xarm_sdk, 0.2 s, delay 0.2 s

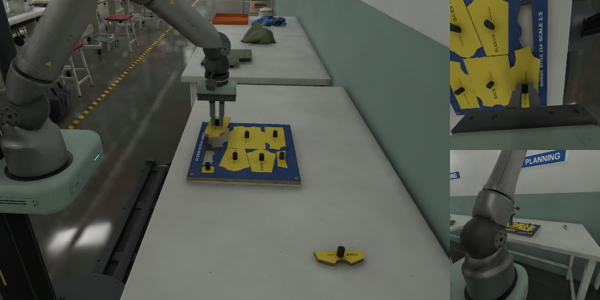R 492 214 73, 0 0 -100, -100 0 0, 13. Base. Camera 585 -787 541, -6 87 -49, 100 7 0
arm.set_servo_cartesian([492.3, 214.5, 73.0, 179.8, -0.1, -90.1])
arm.set_gripper_position(97)
base.move(0.0, 0.0, 0.0)

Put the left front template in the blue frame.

arm.set_servo_cartesian([493.9, 229.4, 55.3, 180.0, 0.2, -85.4])
arm.set_gripper_position(3)
base.move(0.0, 0.2, 0.0)
